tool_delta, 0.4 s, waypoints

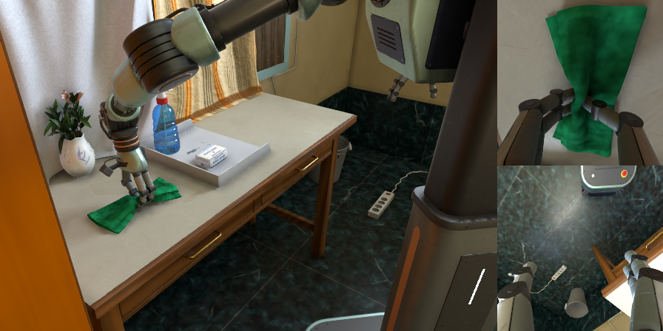R 553 426 1227, 0 100 0, -99 0 -13, 126, tips 0 -75 146, 12 74 147, -12 74 147. L -282 567 815, 8 99 -7, -78 11 62, 5, tips 0 10 141, 12 -12 144, -12 -12 143. Camera 588, 0 50 87, 100 0 0

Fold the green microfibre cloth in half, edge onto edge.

R500500500500500500500 L499502499509501500501t500502503i500500502m500500502
